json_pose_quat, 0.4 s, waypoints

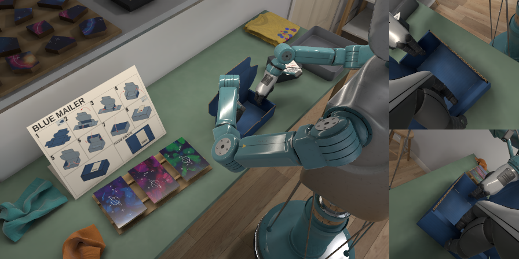R 448 -103 818, 7 -7 -100, 4 100 -6, 0, tips 13 39 124, 16 57 124, 6 45 63. L 456 103 825, 1 44 -90, 2 90 44, 13, tips 15 -28 123, 15 -69 125, 7 -44 70. Base. Camera -34 823 1856, 43 -46 -77, -72 -69 1
{"right": {"position": [0.448, -0.103, 0.818], "rotation": [0.033, 0.019, 0.999, -0.032], "gripper": 0.000, "thumb": [0.013, 0.039, 0.124], "index": [0.016, 0.057, 0.124], "middle": [0.006, 0.045, 0.063]}, "left": {"position": [0.456, 0.103, 0.825], "rotation": [0.003, 0.010, 0.974, 0.228], "gripper": 0.013, "thumb": [0.015, -0.028, 0.123], "index": [0.015, -0.069, 0.125], "middle": [0.007, -0.044, 0.070]}, "base": [0.000, 0.000, 0.000]}

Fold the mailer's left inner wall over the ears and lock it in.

{"right": {"position": [0.448, -0.105, 0.816], "rotation": [0.032, 0.021, 0.999, -0.033], "thumb": [0.022, 0.070, 0.108], "index": [0.021, 0.033, 0.112]}, "left": {"position": [0.456, 0.107, 0.826], "rotation": [0.002, 0.010, 0.973, 0.231], "gripper": 0.011, "index": [0.016, -0.065, 0.124]}}
